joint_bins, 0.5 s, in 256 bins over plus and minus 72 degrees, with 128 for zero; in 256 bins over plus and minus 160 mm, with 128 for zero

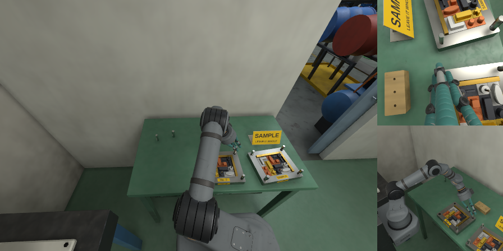R joints -63 80 65 78 -72 45 75, 569 -161 921, 5 -58 -81, -82 -48 30, 18. Torso joints 861. Base. Camera 21 165 1696, 70 -3 -72, -4 -100 0

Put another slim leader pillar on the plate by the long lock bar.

128 128 131 126 127 127 130 13 128 128 128 128
